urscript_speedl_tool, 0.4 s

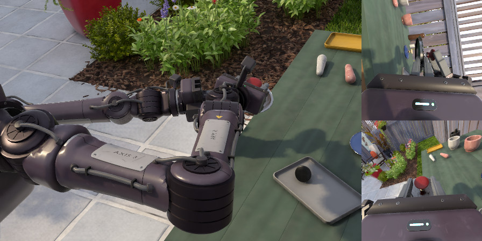R 83 676 1082, 39 31 87, 84 27 -47, 46. L 32 713 1096, 100 -2 -3, -3 -97 -23, 8. Camera 1662, -8 57 82, 99 13 0

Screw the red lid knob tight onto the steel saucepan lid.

speedl(in_tool([0.001, -0.002, 0.003, 0.02, -0.40, 0.00]), a=5) # right
rq_move(138) # right
speedl(in_tool([0.000, 0.000, 0.000, 0.00, 0.00, 0.00]), a=5) # left
rq_move(255) # left
